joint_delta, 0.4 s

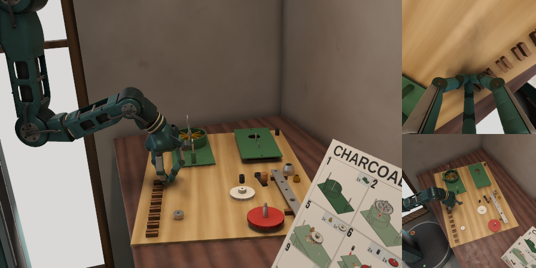R joints 18 -10 121 14 -71 159, 378 -69 27, 2 0 -100, -100 -5 -2, 0, tips 0 -9 152, 9 5 152, -4 2 150. Torso joints 757. Base. Camera 241 -1107 562, 21 91 -37, 97 -25 -5

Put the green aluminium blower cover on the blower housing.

R534442545519492462500t500502499i496498498m500500500
